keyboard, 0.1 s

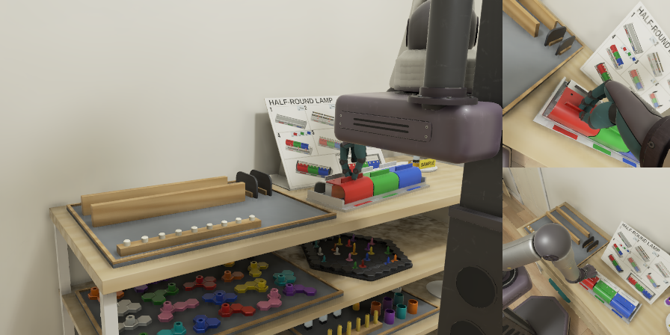R 274 288 1209, -1 100 1, -62 -2 78, 0, tips 15 39 124, 24 53 125, 7 54 125, -10 42 56, -22 42 51. Base. Camera 369, 0 22 98, 100 -1 0

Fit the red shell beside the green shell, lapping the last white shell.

> d1 f1 k1
